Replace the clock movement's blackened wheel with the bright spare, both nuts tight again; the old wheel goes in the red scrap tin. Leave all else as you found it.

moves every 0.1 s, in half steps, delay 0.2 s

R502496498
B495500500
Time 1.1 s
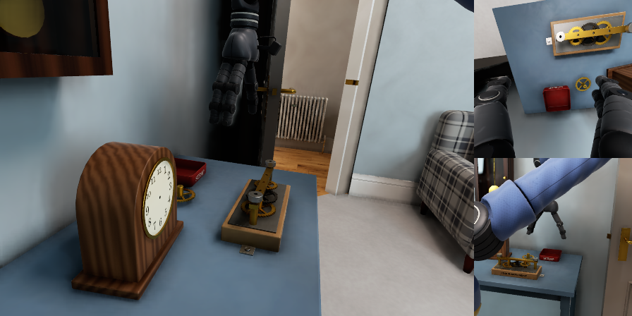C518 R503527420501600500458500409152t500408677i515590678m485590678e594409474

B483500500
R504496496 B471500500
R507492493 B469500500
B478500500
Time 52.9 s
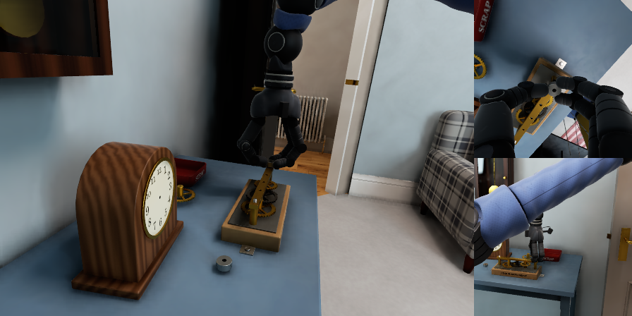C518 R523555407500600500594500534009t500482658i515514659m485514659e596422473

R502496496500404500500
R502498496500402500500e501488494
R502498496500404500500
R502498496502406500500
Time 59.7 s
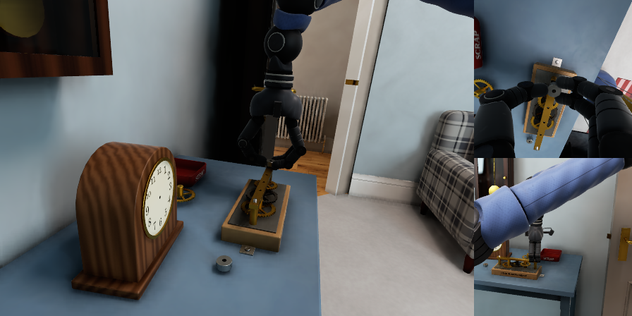C518 R523555407500600500600500502010t500481658i515514660m485514660e596425474

R501498494502404500500e499488494
R501498494500404500500
R503498494500404500500e502490496
R504498496500402500500
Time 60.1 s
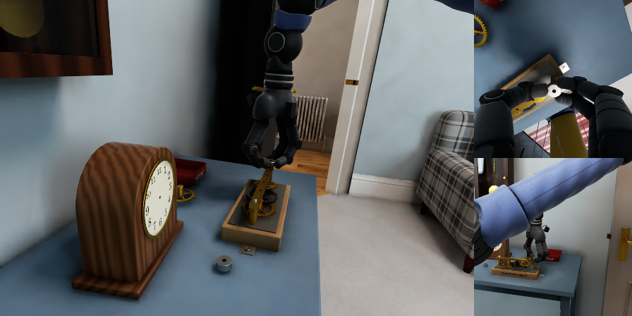C518 R523555407500600500573500568010t500481658i515514660m485514660e596422473

R504498496502404500500
R504498496502404500500e499490494
R504498496500402500500
R504498496500404500500e504490496
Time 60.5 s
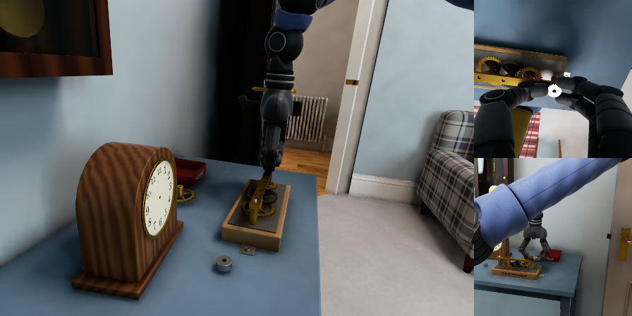C518 R524555407500600500508500600010t500482658i515514660m485515660e596420471

R504498498500406500500i500496498
R504498498500428500500t500502499i500498500m500497499
R502498498500466500500t500499500i500501500m500499500e501514508
R502498496500516500500t500498500i500502500m500501500e500536520
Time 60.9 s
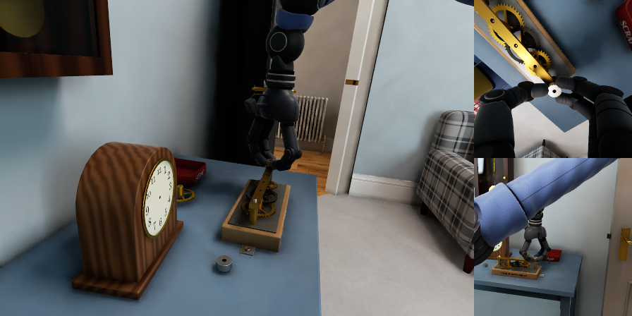C518 R524555407500600500442500581010t500482658i515514660m485515660e596417470

R502498496500562500500t500497500i500503500m500503500
R500498498500588500500t500496500i500504500m500503500
R500498496500598500500t500495500i500506500m500506499
R500498496500596500500t500498500i500506500m500505499e499518510
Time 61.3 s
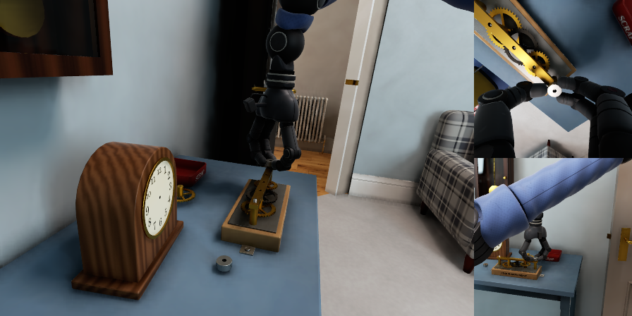C518 R524555406500600500461500592016t500479658i515517660m485518661e596421472

R500498498500596500500
R500498500500598500500i500502500m500501500e501516508
R500498500500598500500
R498496498500596502500i500499500m500499500
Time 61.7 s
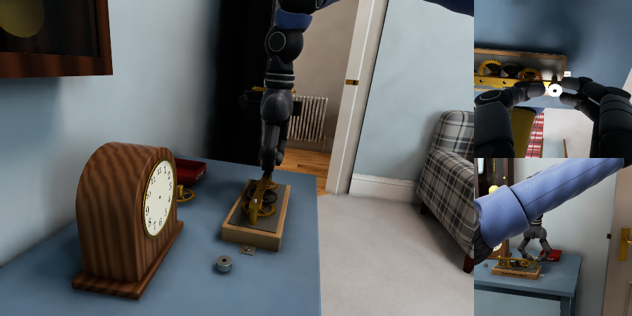C518 R524555406500600500533500594024t500476658i515523660m485523660e596424474

R500498498500596502500e503512506
R502498498500596500500
R500496498500596500500
R500498500500598500500e501518508
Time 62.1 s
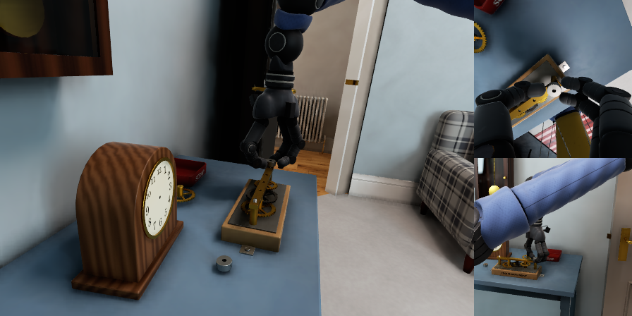C518 R524555407500600500588500548024t500476658i515522660m485522660e596427476

R500498500500594500500
R502498498500592500500e501512506
R502498498500590500500e502496500
R502498498500590500500
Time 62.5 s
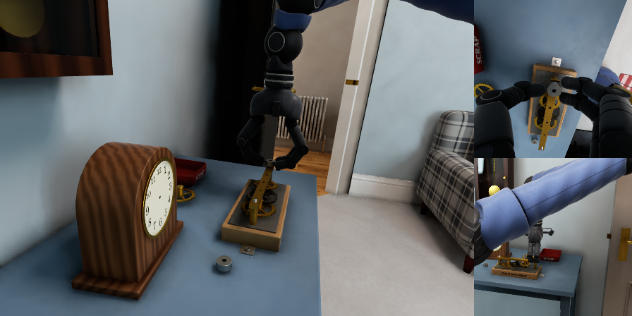C518 R523555407500600500597500477023t500476658i515522660m485522660e596430477

R502496498500594500500e505508506
R502498500500598500500
R502498500500596500500e503512508
R504498498500596500500
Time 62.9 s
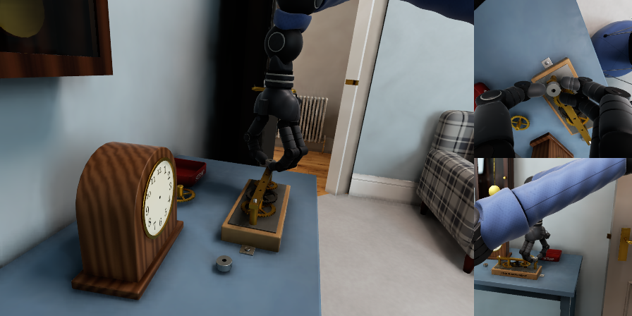C518 R524555407500600500560500420023t500476658i515522660m485522660e596430477

R504496498500594500500e505514510
R504498498500592500500
R502498498500592502500e505514508
R502498498500592502500
